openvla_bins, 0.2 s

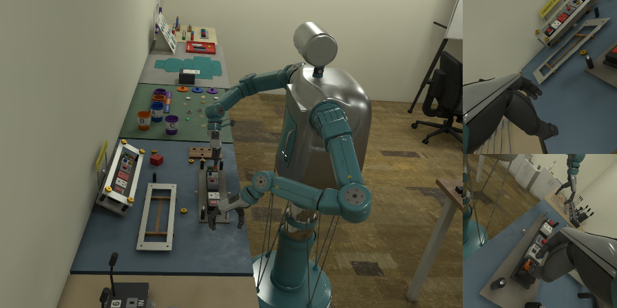R -71 31 1851, -9 88 48, 4 48 -88, 9, tips 16 30 124, 16 65 125, 7 43 66. L -16 243 1409, -9 87 49, 99 5 10, 73, tips 15 -3 124, 21 -91 126, 4 -91 125. Base. Camera 1023, 9 -87 -49

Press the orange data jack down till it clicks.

126 121 139 128 128 128 26 128 128 128 128 128 128 128 129 130 128 128 128 128 128 128 193 128 128 128 128 128 128 128 128 128 128 128 128
